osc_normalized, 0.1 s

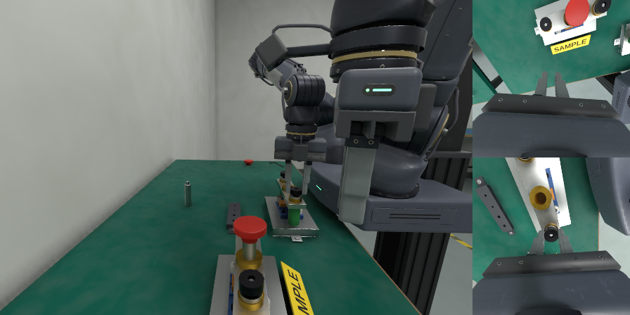R 277 183 118, 0 0 -100, -98 20 0, 27. L 302 486 217, 0 0 -100, -35 -94 0, 15. Base. Camera 413 696 314, 2 -97 -23, -100 -2 1

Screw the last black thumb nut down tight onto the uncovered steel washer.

[0.000, 0.000, 0.000, -0.001, 0.000, -0.295, 1.00, 0.000, 0.000, 0.000, 0.000, 0.000, 0.000, 0.73, 0.000, 0.000, 0.000]
